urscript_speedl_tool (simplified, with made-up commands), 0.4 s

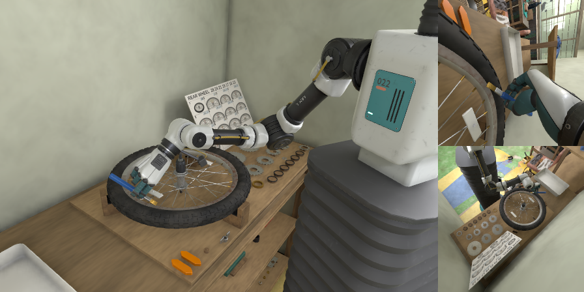R -215 547 763, -59 80 12, -20 0 -98, 8, tips 15 33 124, 23 56 126, 5 57 125, -10 43 56, -22 42 51. Base. Camera 1477, 2 45 89, 100 -4 0

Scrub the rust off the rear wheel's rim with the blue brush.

speedl(in_tool([0.110, 0.027, -0.083, -0.43, 0.01, -0.56]), a=5)
rq_move(255)
set_thumb([0.000, 0.000, 0.000])
set_index([0.000, 0.000, 0.000])
set_middle([0.000, 0.000, 0.000])
set_ring([0.000, 0.000, 0.000])
set_little([0.000, 0.000, 0.000])
set_base([0.000, 0.000, 0.000])
